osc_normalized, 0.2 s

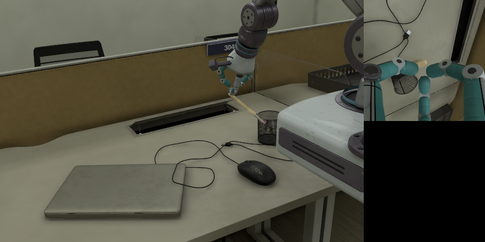R 479 39 199, 48 4 -88, 78 -48 40, 13, tips 0 -16 110, 9 5 109, -12 7 110. Camera -323 547 500, 85 -37 -38, -43 -90 -6

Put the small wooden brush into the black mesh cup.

[0.030, -0.143, 0.021, 0.068, -0.116, -0.183, 0.87, 0.000, 0.009, -0.001, -0.011, -0.005, 0.000, 0.022, 0.010, 0.002]
